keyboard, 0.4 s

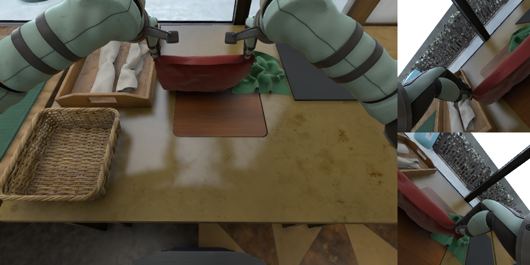R 117 302 415, 0 99 15, 1 -15 99, 0, tips 11 30 106, 15 40 104, 5 40 106. L -106 302 417, 0 99 14, 0 14 -99, 0, tips 13 -33 106, 19 -41 105, 5 -39 106. Base. Head 0 43. Camera 486, 0 85 52, 100 0 0

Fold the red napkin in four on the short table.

R> d7 r34 s7 i4 L> d6 r35 s8 i3
